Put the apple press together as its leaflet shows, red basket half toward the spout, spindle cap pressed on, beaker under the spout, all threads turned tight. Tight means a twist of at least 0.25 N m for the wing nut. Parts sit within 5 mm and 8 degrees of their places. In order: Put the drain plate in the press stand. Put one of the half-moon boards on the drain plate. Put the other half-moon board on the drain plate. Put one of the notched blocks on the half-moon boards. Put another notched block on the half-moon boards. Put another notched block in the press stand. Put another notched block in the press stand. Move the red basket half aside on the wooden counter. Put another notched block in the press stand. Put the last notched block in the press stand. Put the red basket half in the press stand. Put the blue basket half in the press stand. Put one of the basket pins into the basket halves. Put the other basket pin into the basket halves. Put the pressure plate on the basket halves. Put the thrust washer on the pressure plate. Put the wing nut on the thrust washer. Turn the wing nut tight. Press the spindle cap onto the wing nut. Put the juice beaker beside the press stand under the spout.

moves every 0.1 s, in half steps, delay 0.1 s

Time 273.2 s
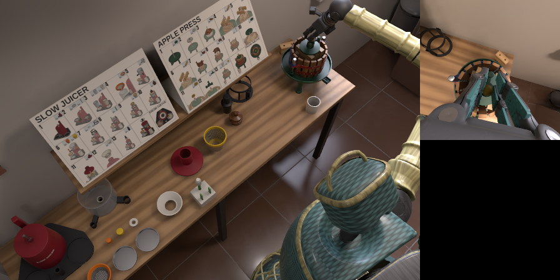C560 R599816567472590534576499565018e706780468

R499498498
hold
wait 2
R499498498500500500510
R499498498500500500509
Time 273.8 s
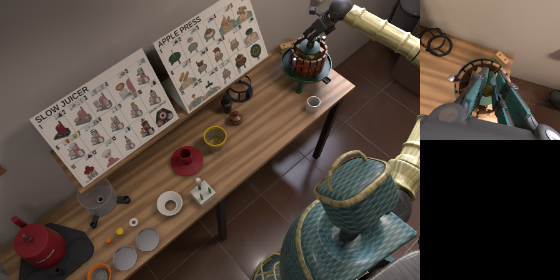C560 R599816567472590534576499565020e706780468

hold
hold
R499498498
R502480493
R505460488
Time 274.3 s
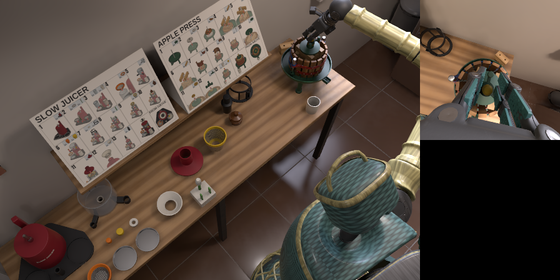C560 R599814566472590534576499565028e706780467

R507458465495500495500
R508472438489500491500
R506490415484500486500
R506502401479500483540e510496491
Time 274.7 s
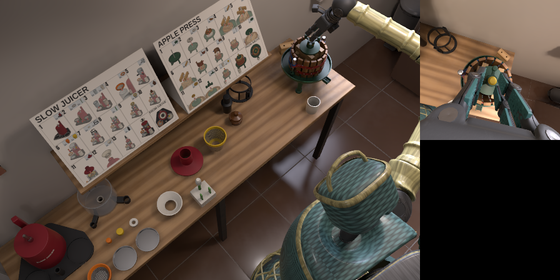C560 R601808554477593528576499565028e708777465

R504520401479500483540e511504493
R504542408481500484540e509508495
R504564422484500486540e513514494
R503580435484500488521e512520497
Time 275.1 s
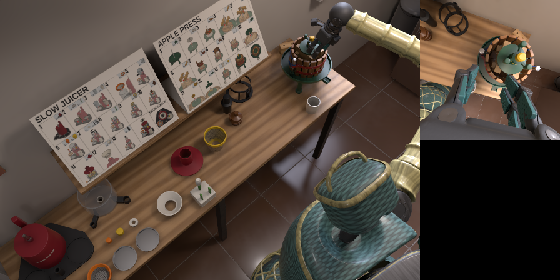C560 R603814537487598517576499565074e712779463

R502588446487500489500e508522500
R503590449487500491500e506522500
R502588448487500491500e506520500
R502588448489500491500e503522503
